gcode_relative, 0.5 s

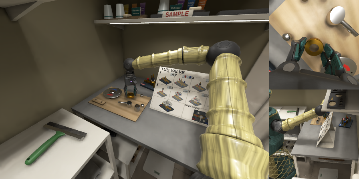R 731 -362 50, -1 0 -100, 31 95 0, 58. Base. Head -30 31. Camera 128 -46 494, 74 -43 -52, -51 -86 0

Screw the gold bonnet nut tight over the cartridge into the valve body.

G91 G1 X19.7 Y-76.8 Z49.6 A-0.4 B-0.2 C2.3 S48.5
